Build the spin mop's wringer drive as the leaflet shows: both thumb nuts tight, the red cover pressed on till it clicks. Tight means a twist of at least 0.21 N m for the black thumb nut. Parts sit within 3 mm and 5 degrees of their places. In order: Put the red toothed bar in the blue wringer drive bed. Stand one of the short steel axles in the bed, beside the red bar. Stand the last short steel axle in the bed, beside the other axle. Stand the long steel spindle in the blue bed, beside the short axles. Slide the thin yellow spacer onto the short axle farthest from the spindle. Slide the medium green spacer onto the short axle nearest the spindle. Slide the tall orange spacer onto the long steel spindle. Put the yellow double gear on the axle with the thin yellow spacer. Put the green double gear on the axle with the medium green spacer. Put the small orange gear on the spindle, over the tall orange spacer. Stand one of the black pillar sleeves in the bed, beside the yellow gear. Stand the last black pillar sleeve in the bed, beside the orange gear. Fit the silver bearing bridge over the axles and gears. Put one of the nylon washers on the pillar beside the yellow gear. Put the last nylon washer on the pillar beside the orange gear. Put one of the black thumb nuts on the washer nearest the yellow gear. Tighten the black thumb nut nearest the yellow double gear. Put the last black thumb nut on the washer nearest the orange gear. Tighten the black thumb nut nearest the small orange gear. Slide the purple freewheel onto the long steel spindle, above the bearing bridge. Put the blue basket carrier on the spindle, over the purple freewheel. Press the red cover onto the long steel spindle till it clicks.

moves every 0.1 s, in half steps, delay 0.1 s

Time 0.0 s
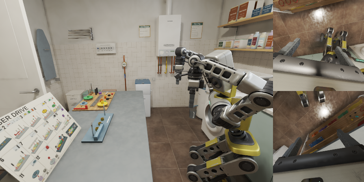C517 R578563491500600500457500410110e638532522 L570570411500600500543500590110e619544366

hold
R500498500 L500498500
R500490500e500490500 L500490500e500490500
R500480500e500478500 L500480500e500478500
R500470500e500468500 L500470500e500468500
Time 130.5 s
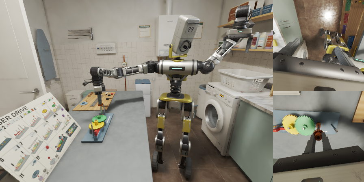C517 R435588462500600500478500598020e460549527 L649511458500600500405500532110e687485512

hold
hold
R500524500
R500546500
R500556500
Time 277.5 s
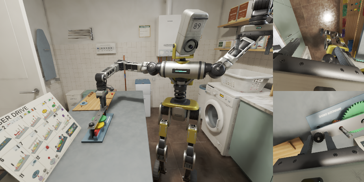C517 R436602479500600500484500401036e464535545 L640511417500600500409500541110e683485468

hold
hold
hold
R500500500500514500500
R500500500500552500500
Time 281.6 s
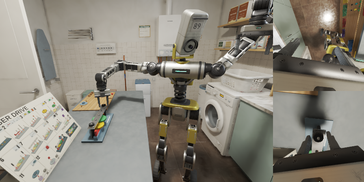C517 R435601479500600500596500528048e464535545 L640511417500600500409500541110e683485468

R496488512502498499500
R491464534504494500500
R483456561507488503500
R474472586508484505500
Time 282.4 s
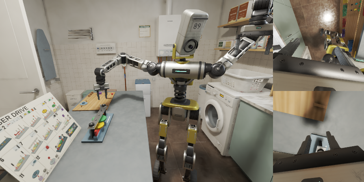C517 R428594502496600508591500543048e472519553 L640511417500600500409500541110e683485468

R466498606510480505500e529476526
R466498603512480507500
R466498603510482508500
R468498604510482508500
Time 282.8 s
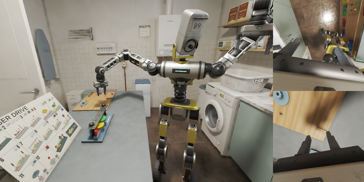C517 R421594525490598514583500556048e478512559 L640511417500600500409500541110e683485468

R466498603510480508500
R465500604510480508500
R462500603509480506500
R457500599507482507500e509516518
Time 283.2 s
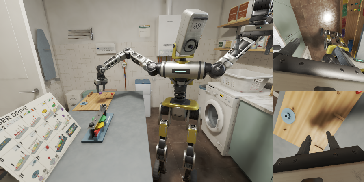C517 R414594548482597519574500567048e483510563 L640511417500600500409500541110e683485468

R453502597508482509500e504524517
R453504597508482509500e500528514
R456506598508482509500e499530513
R462508599508482509500e497534514
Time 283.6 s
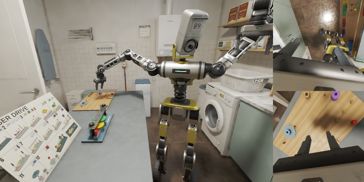C517 R404594569474594521565500576048e484515567 L640511417500600500409500541110e683485468

R467510600507482510500e501538516
R473514601507480510500e502546518
R479524600507478510500
R481536596508478512500
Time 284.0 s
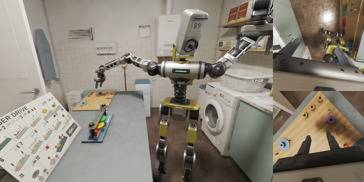C517 R397597591465591522553500585048e484523570 L640511417500600500409500541110e683485468

R482548579507484510500
R486554552503490505500
R490544525
R494522509
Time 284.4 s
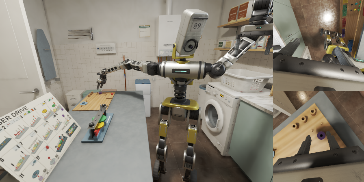C517 R394606608457588520543500590048e482538571 L640511418500600500409500541110e683485468

hold
hold
hold
R501522497
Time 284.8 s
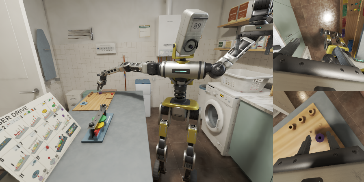C517 R393609609457588520542500591048e480542569 L640511417500600500409500541110e683485468

R503542498
R502544499499500503500
R500534500
R500522500
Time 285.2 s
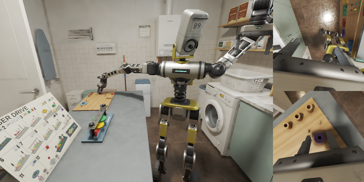C517 R394617609456588520542500591048e480546568 L640511417500600500409500541110e683485468

R500514500
hold
R500502500
hold
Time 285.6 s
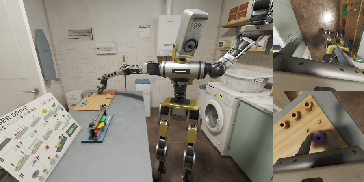C517 R394619609456588520542500591048e479549567 L640511417500600500409500541110e683485468

hold
R500500500500500500460
R500500500500500500460
R500500500500500500464
hold
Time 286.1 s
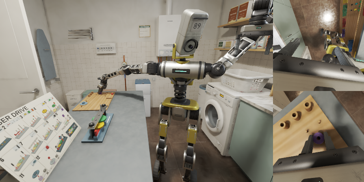C517 R394619609456588520542500591032e479549567 L640511417500600500409500541110e683485468

R502496499
R502480499
R502460499
R503434493499496498500e520452520
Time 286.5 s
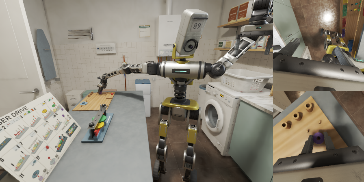C517 R394616609456588520542500591032e480547568 L640511417500600500409500541110e683485468

R502412482499490498500e529440526 Le500502500
R498404461500486500500
R492412441500480500500
R485428422500476500500
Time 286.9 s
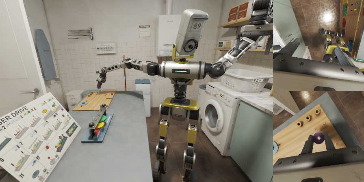C517 R394598603455588517535500594032e485534573 L640511418500600500409500541110e683485467

R482446409500476500500
R485462400498476501500
R491472394498474501500
R499478391500476500500e506480498
